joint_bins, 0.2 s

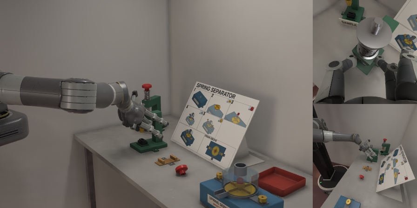R joints 82 88 77 117 76 -44 -50, 670 -141 919, 65 18 -74, 31 -95 4, 19, tips 0 -23 176, 30 108 170, 0 20 178, -30 95 176. Torso joints 821. Base. Camera -626 -1369 1528, 72 64 -27, 65 -76 -3

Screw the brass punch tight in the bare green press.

129 123 125 116 173 147 58 7 128 128 128 128 128 128 128 128 128 128 128 128 128 128 128 128
